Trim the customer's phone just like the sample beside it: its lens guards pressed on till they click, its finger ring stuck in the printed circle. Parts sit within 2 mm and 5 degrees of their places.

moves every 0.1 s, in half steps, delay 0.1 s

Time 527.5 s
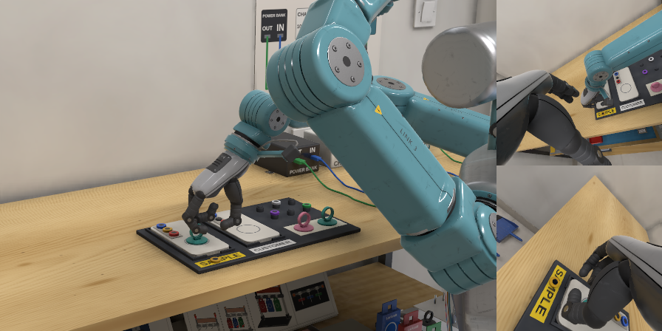C516 R491621554500600500413500451012t517528606i517567607m506544574e569576610 L535554538500600500585500448096t515512623i521394624m504394625e523538468

R500518497
hold
hold
hold
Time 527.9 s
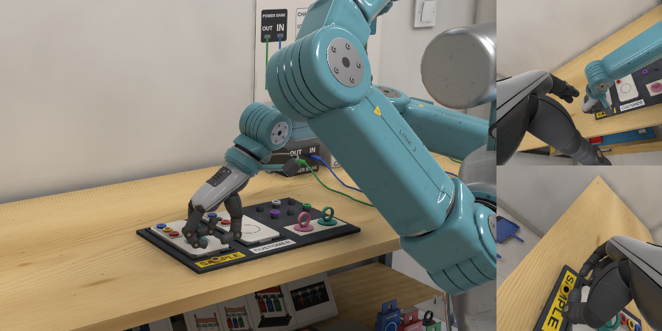C516 R491625551500600500413500451012t517528606i517567607m506544574e567579610 L535554538500600500585500448096t515512623i521394624m504394625e523538468

R500514500
R502526499
R503528497
R502524499
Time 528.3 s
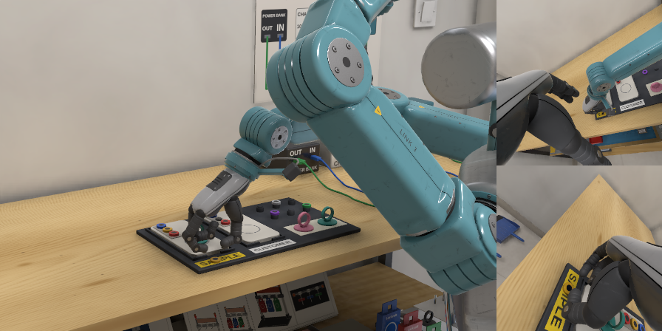C516 R491628551500600500413500451012t517528606i517567607m506544574e567581610 L535554538500600500585500448096t515512623i521394624m504394625e523538468

R500518500
R500512500t500502501i500498501
R500506500t500504501i500496501
R500504500i500495500
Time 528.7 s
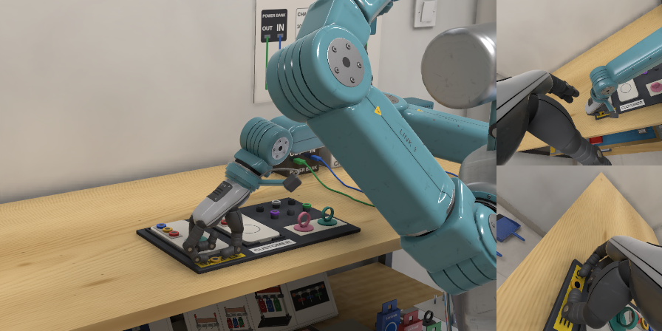C516 R491632551500600500413500450012t517528606i517566608m506544574e567583610 L535554538500600500585500448096t515512623i521394624m504394625e523538468

Rt501503500i501494500
Ri501495500
Rt500502500i500497500
Rt500499499i500499499
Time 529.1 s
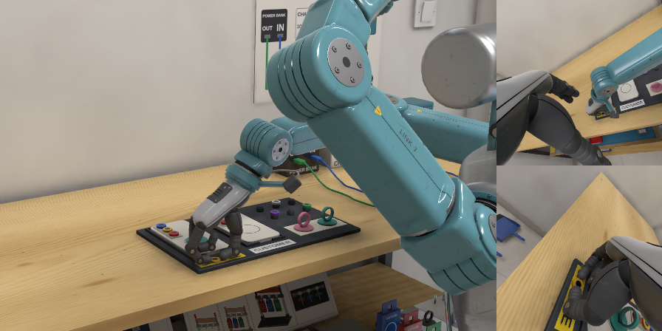C516 R491632551500600500413500450005t518532607i518560608m506544574e567583611 L535554538500600500585500448096t515512623i521394624m504394625e523538468

Rt500501498i500497498m500500498
Rm500500497
Rt500503499i500496499m500500497
R500496500i501496499m500500497
R500492500m500500497
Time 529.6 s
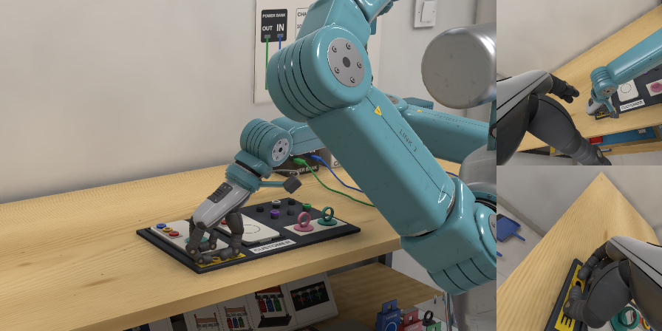C516 R491632551500600500413500450005t518532606i518560608m506544571e567583611 L535554538500600500585500448096t515512623i521394624m504394625e523538468

R500484500m500500497
R500472503t500504498i501494497m500500497
R500456516
R500446534t500506498i501493497m500500497
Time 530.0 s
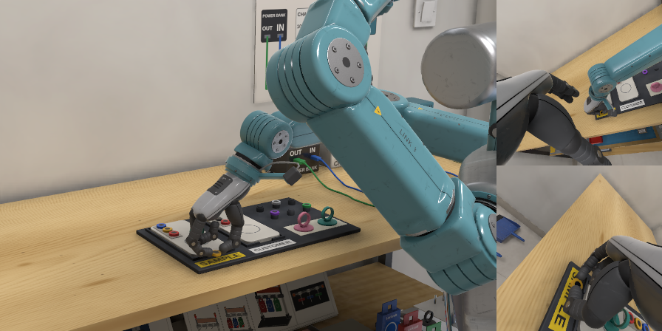C516 R491626552500600500413500451005t518532607i518560608m506544567e568581611 L535554538500600500585500448096t515512623i521394624m504394625e523538468

R498460561
R498482582
R500496594t500506497m500501498
R500500594
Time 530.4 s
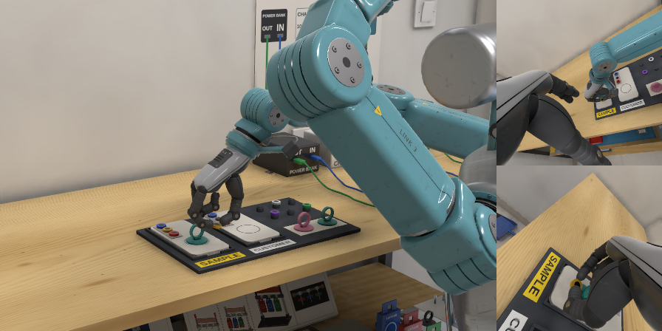C516 R491621566500600500413500450005t518532607i518559608m506544565e571580616 L535554538500600500585500448096t515512623i521394624m504394625e523538468

R500500594
R500502591
R500504588e523504531
R499506581e518506524
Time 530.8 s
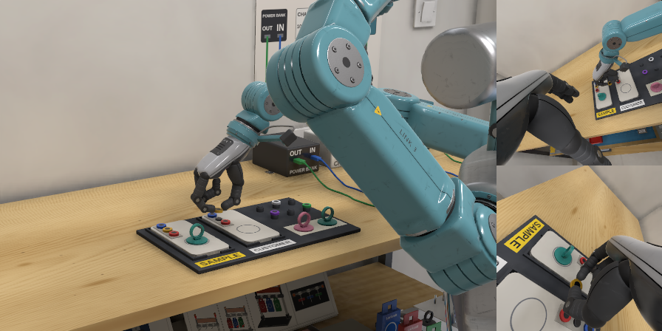C516 R491621585500600500413500450005t518532607i518559608m506545563e576583626 L535554538500600500585500448096t515512623i521394624m504394625e523538468

R499512555
R500518528502500499500
R499512508
R500504503
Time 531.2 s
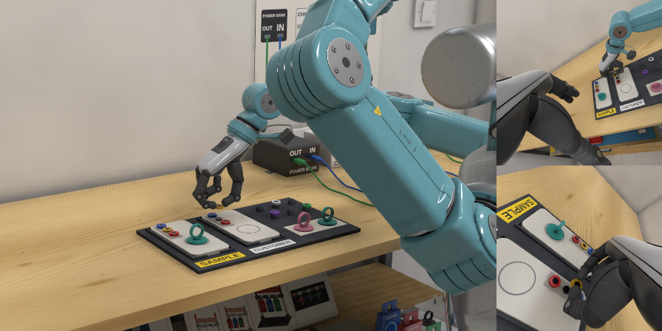C516 R491624595500600500413500450005t518532607i518559608m506545563e578585629 L535554538500600500585500448096t515512623i521394624m504394625e523538468

hold
hold
R500508497
R502516496
R502520496
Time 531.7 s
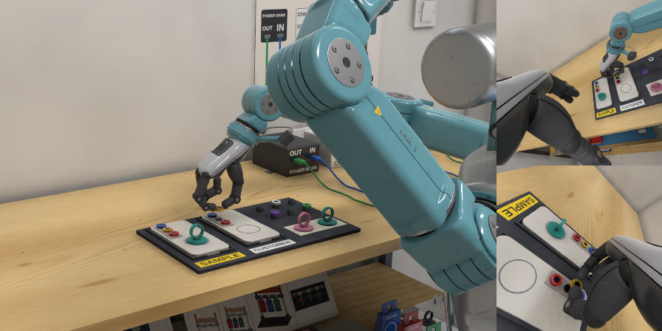C516 R491625595500600501413500450005t518532607i518559608m506545563e578586629 L535554538500600500585500448096t515512623i521394624m504394625e523538468

R502518499
R500516500
R498514501
R500512500
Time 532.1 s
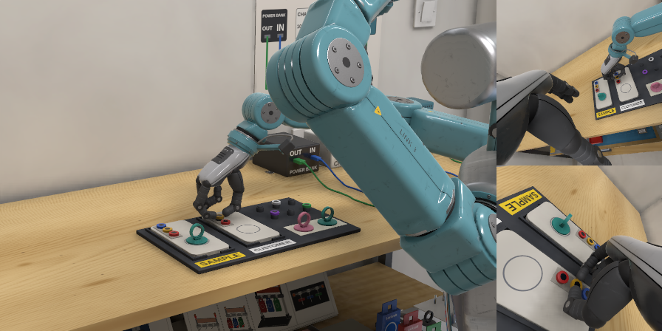C516 R491629595500600500413500450005t518532607i518559608m506545563e579588630 L535554538500600500585500448096t515512623i521394624m504394625e523538468

R503514500
R503520500
R503524500
hold
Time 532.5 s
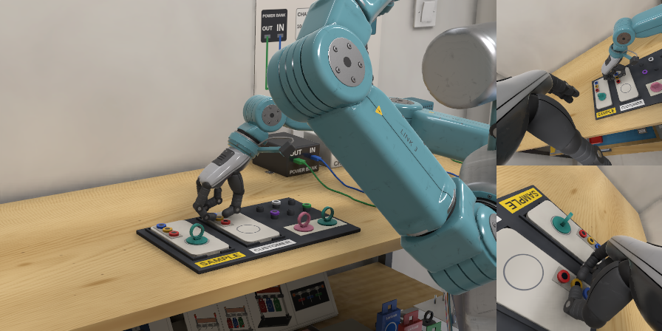C516 R491629595499600500413499450005t518532606i518560608m506545563e579588630 L535554537500600500585500448096t515512623i521394624m504394625e523538468

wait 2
R502516499t500503499i500496499
R502512499t500500501i500499500
R502506499t500499500i500501500
R500502500t500498501i500502500
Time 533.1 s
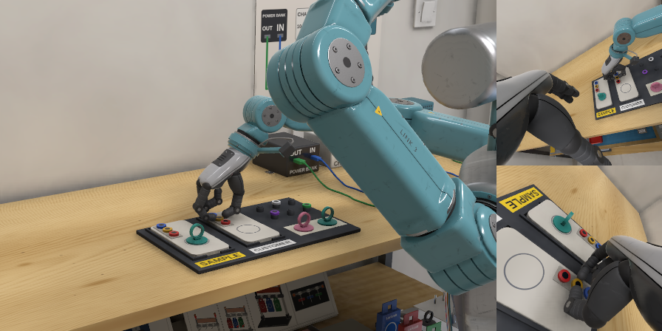C516 R491629595500600500413500450005t517532606i518561608m506545563e579589630 L535554538500600500585500448096t515512623i521394624m504394625e523539468

R500498500t500497500i500503500
R500492500498500501500t500496501i500503500
R500482500497498503500t499492500i499508500m500499504
R506472501497498505500i499508500m500500506
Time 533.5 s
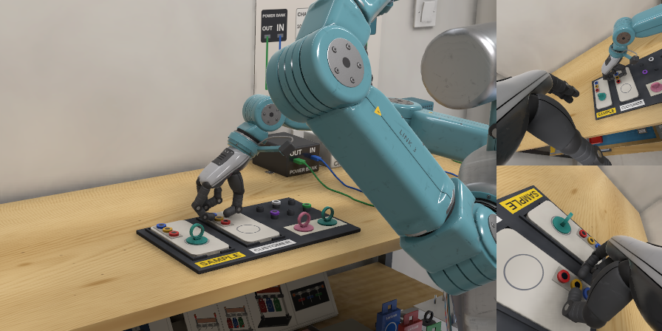C516 R491628595499600499414499450013t517527607i518565608m506544564e579588631 L535554538500600500585500448096t515512623i521394624m504394625e523538468

R527462504496498508500m500500506e529482528
R553460505495496509500m500500506e549482547
R579472508495496509500m500499505e571492561
R593490509494496508500e585506565
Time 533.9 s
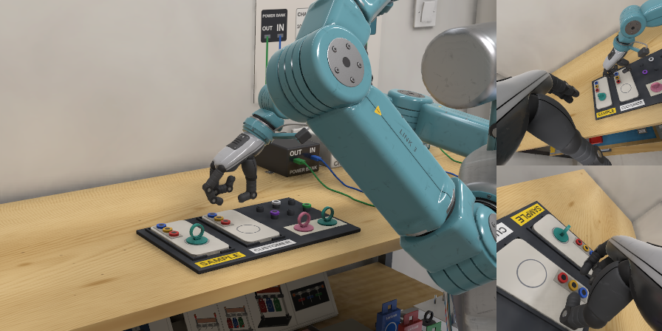C516 R499621596494600497415493448020t516523606i517571608m506544571e585586636 L535554538500600500585500448096t515512623i521394624m504394625e523538468

R600498511492494509500e592512561
R601502510492494509500m500500501e597514555
R601502510494496508500
R600502508494496508500
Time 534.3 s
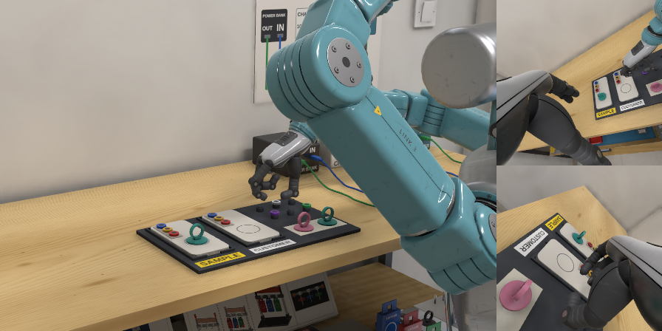C516 R519620597486599492417484446019t516523606i517571608m506543574e604587649 L535554538500600500585500448096t515512623i521394624m504394625e523538468

R596502509492494506500
R590502509492494506500
R568502506494496505500
R542500504495496504500
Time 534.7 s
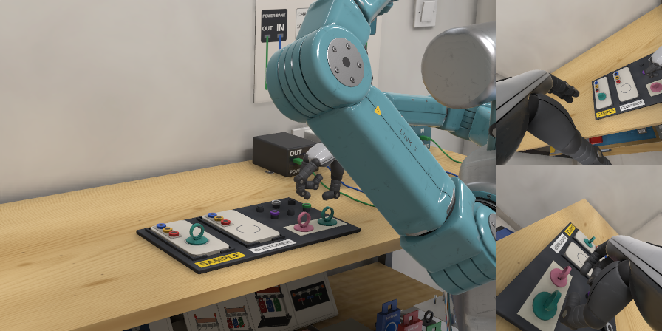C516 R539620599480597487420476444019t516523606i517571608m506543574e625591655 L535554538500600500585500448096t515512623i521394624m504394625e523538468

R518500503497498503500
R506502501
hold
hold
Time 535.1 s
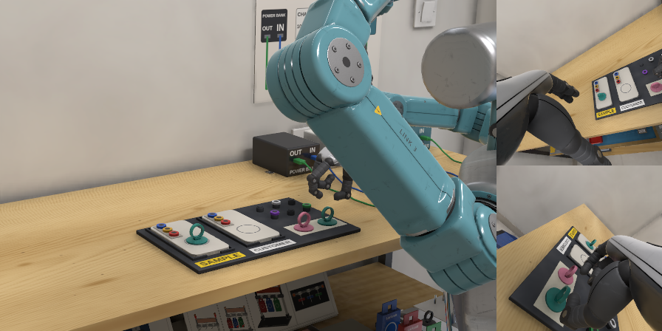C516 R542620599478597485421474444019t516523606i517571608m506543574e632592656 L535554538500600500585500448096t515512623i521394624m504394625e523538468

R498514501
R498528501
R500534500
R500530500
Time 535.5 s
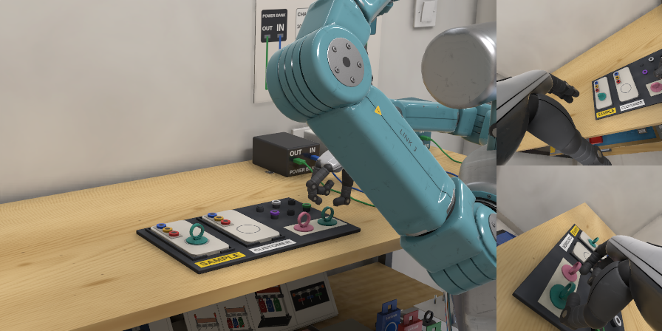C516 R542624599479597485421474444019t516523606i517571608m506543574e632594656 L535554538500600500585500448096t515512623i521394624m504394625e523538468

R500522500
R500514500t501503500i500497500e499498498
R500508500t501505500i500495500
Ri500495500
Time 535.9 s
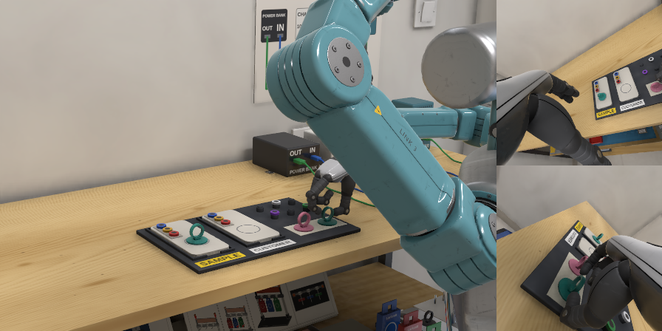C516 R542628599479597485421474444017t517524606i517570608m506543574e633595656 L535554538500600500585500448096t515512623i521394624m504394625e523538468

Ri501495500
Rt500497500i501495500
Ri500497500
Rt500500499i500499499
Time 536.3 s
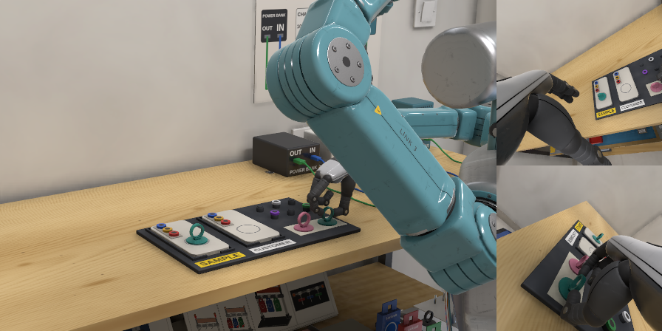C516 R542628599479597485421474444013t517525606i518565608m506543574e633595656 L535554538500600500585500448096t515512623i521394624m504394625e523538468

Rt500504499i500497498m500500497
Rt500506498i501495497
Rm500500497
R500496500t500505499i501494498m500500497
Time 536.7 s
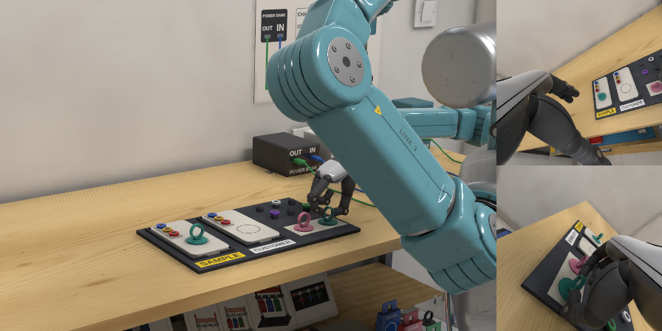C516 R542628599479597485421474444011t517527606i518564607m507543572e633595656 L535554538500600500585500448096t515512623i521394624m504394625e523538468

R500492500m500500497
R500480500m500500497
R496470498i501493497m500500497
R477456491
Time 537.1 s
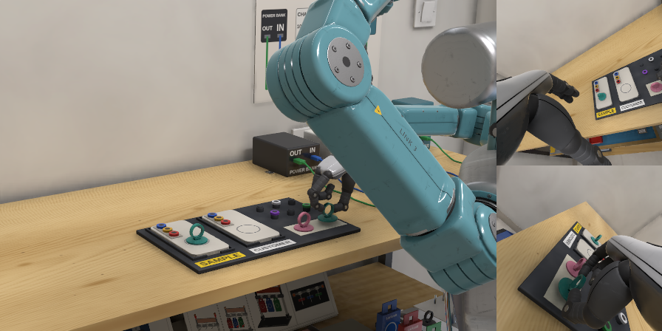C516 R542626599479597485421474444011t517528606i517564608m507543568e633594656 L535554538500600500585500448096t515512623i521394624m504394625e523538468

R456448482m500500497
R429464470
R411486464e403482479
R401500462500502500500m500501498
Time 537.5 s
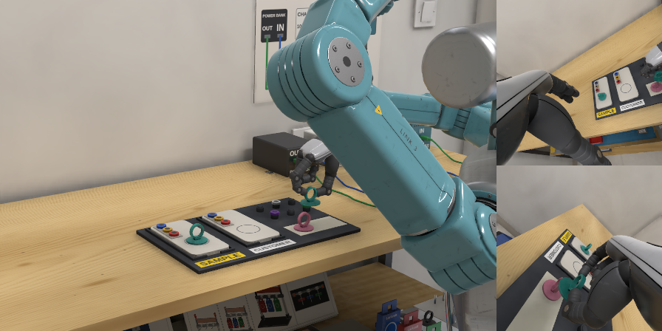C516 R531617595479597485421474444011t517528606i517564608m507543565e622591655 L535554538500600500586500448096t515512623i521394624m504394625e523538468

R401500462
R404502462
R414506465
R440514477
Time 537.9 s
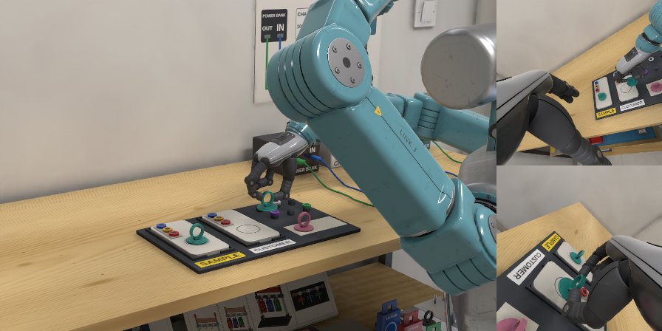C516 R511617587480597485421475444011t517528606i517564608m507544563e601589648 L535554538500600500585500448096t515512623i521394624m504394625e523539469

R468520490
R489514496
hold
R500502500
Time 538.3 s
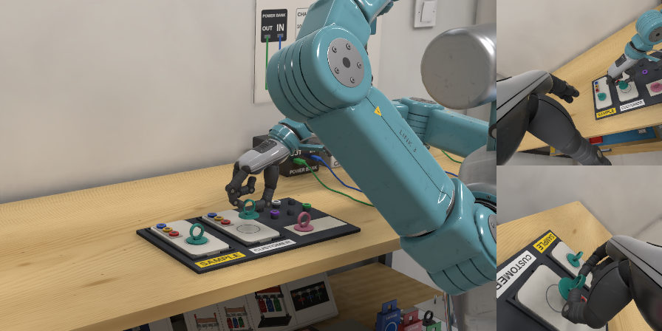C516 R504620584479597485421474445011t517528606i517564608m507544563e593590643 L535554538500600500585500448096t515512623i521394624m504394625e523539469

hold
hold
hold
R500512500
R500522500
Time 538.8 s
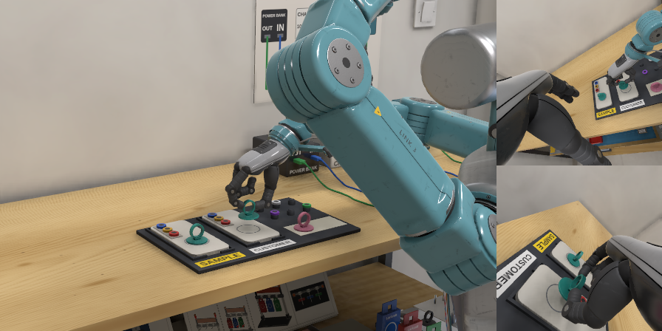C516 R504620584479597485421474445011t517528606i517564608m507544563e593591643 L535554538500600500585500448096t515512623i521394624m504394625e523539469

R500524500e500504500
R500520500
R500514500
R500514500
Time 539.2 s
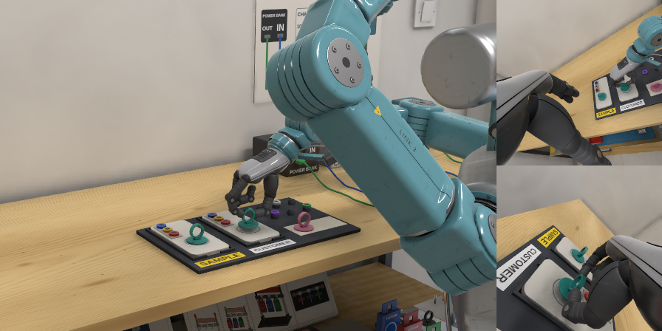C516 R504625584479597485421474445011t517528606i517564608m507544563e594592644 L535554538500600500585500448096t515512623i521394624m504394625e523538468

R500512500
R500512500
hold
hold
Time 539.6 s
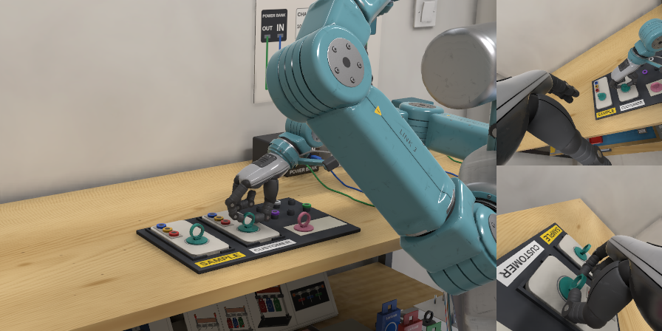C516 R504627584478596485421474445011t517528606i518564608m507544563e594593644 L535554538500600500585500448096t515512623i521394624m504394625e523538468

hold
R502508499t500502499i500497499
Rt499500500i500499500
R500508500t500499500i500501500
Rt500498500i500501500
Rt500497500i500502500
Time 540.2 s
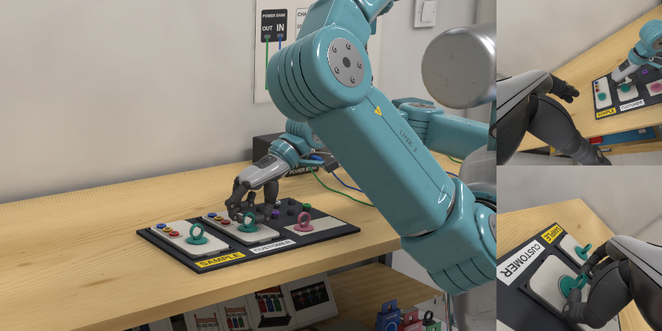C516 R504628584478596485421474445012t517528606i517566608m507544563e594593644 L535554538500600500585500448096t515512623i521394624m504394625e523539468

Rt500496500i500502500
R500494500t499494501i499507500m500499504
R499486498t499496500m500500506
R499476498i499504500m500500506
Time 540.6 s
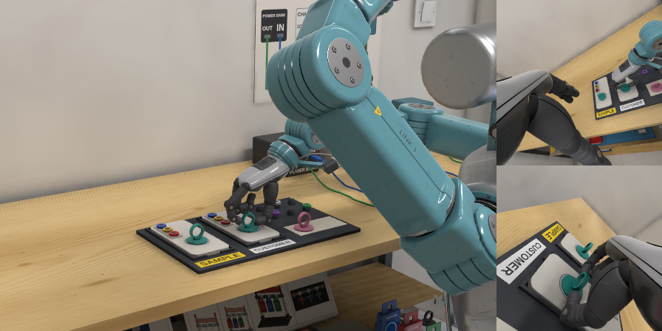C516 R504628584479597485421474445018t517523606i517569608m507544564e594594644 L535554538500600500585500448096t515512623i521394624m504394625e523538468

R500466500500502500500t500499500m500500506
R504440502502510499500m500499505
R511418507502518496500e510442500
R533416522502526496500m500500502e532436510
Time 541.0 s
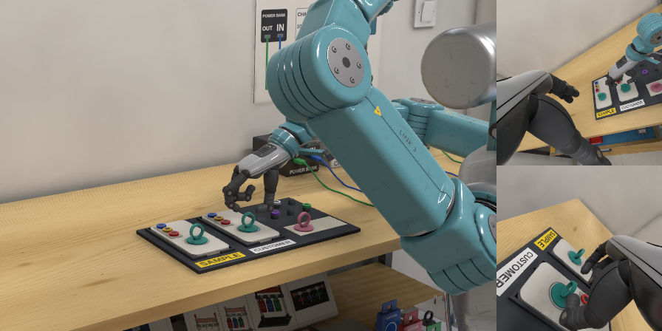C516 R505618585479597487418475448022t516521606i516573608m507543573e594586643 L535554538500600500585500448096t515512623i521394624m504394625e523538468

R556428539503532495500e555444522
R569442549502536493500e566456526
R568454548502536493500e565462522
R552468535502530493500e546468511
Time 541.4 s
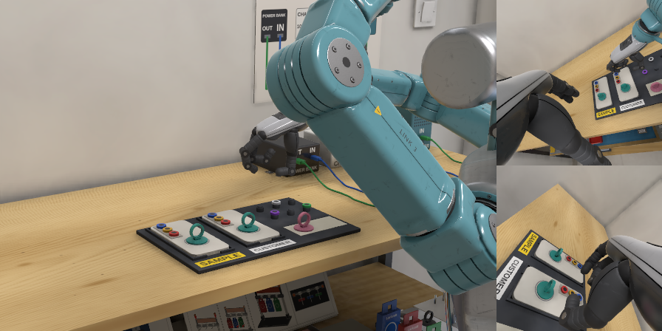C516 R516603593480598493407479469022t516521606i516573608m507543574e607576648 L535554538500600500585500448096t515512623i521394624m504394625e523538468

R533480522501522494500
R515492511500512497500
R504496505
hold
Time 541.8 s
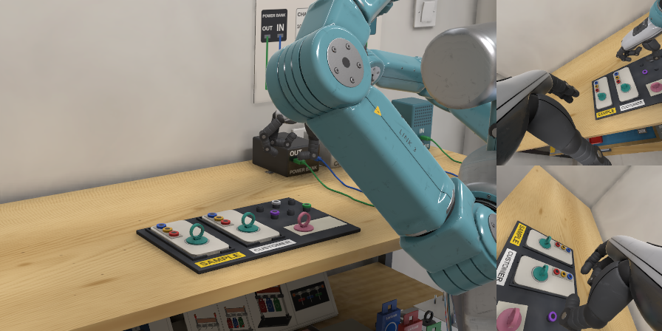C516 R523599597482598496403481482022t516521606i516573608m507543574e611573649 L535554538500600500585500448096t515512623i521394624m504394625e523538468

hold
hold
hold
hold
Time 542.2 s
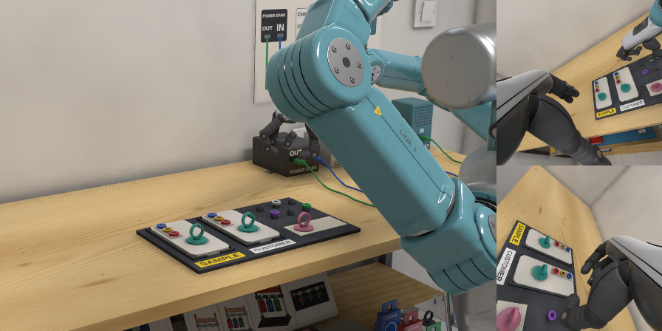C516 R523599598482598496403482482022t516521606i516573608m507543574e610573649 L535554538500600500585500448096t515512623i521394624m504394625e523538468

hold
hold
hold
hold
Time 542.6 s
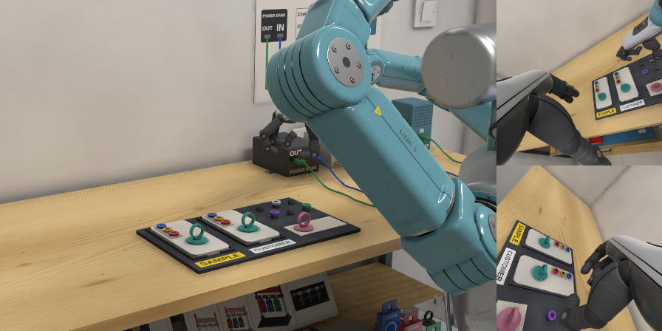C516 R523599598482598496403482482022t516521606i516573608m507543574e610573649 L535554538500600500585500448096t515512623i521394624m504394625e523538468

done
